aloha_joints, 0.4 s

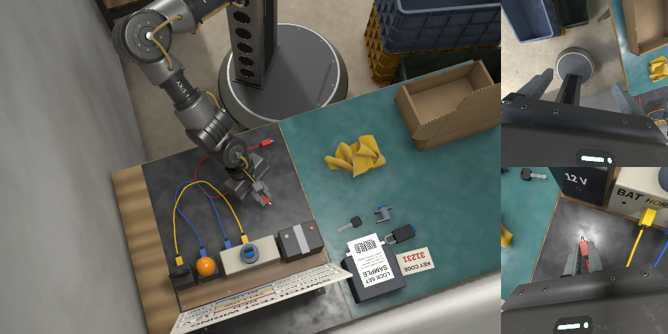R joints 70 126 -114 110 -18 -2 -89, 172 -711 63, 47 -17 -86, -35 -94 0, 14. L joints 151 -7 -118 104 -35 50 -149, 384 -44 371, 0 0 -100, 0 -100 0, 110. Torso joints 725. Base. Camera 309 -1034 1301, -15 30 -94, 94 34 -4
[2.639, -0.123, -2.063, 1.817, -0.619, 0.871, -2.599, 1.00, 1.220, 2.194, -1.985, 1.923, -0.316, -0.035, -1.561, 0.12, 0.725, 0.000, 0.000, 0.000]

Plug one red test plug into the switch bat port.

[2.640, -0.124, -2.064, 1.814, -0.619, 0.875, -2.601, 1.00, 1.261, 2.169, -1.958, 1.915, -0.391, -0.212, -1.280, 0.00, 0.724, 0.000, 0.000, 0.000]
